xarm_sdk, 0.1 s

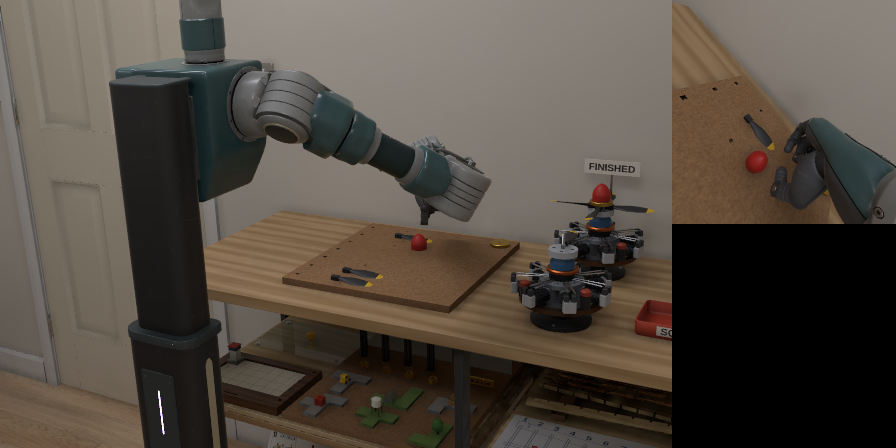R 639 -144 83, 4 1 -100, 96 27 4, 12, tips 17 28 106, 18 66 108, 6 43 74, -10 40 66, -21 39 60. Base. Camera -1105 -952 695, 82 49 -30, 50 -86 -5
arm.set_servo_cartesian([638.7, -144.3, 82.7, 177.5, 0.3, 105.9])
arm.set_gripper_position(106)
arm.move_thumb(17.1, 27.7, 106.3)
arm.move_index(17.5, 66.1, 108.0)
arm.move_middle(6.4, 43.3, 74.1)
arm.move_ring(-9.7, 40.4, 66.0)
arm.move_little(-21.1, 38.9, 59.6)
base.move(0.0, 0.0, 0.0)

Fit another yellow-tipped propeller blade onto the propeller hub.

arm.set_servo_cartesian([667.9, -92.2, 66.6, 177.3, 1.1, 96.7])
arm.set_gripper_position(102)
arm.move_thumb(17.9, 28.2, 106.7)
arm.move_index(17.6, 66.4, 107.9)
arm.move_middle(6.3, 43.5, 74.0)
arm.move_ring(-9.8, 40.5, 66.2)
arm.move_little(-20.8, 38.9, 59.6)
base.move(0.0, -0.1, 0.0)
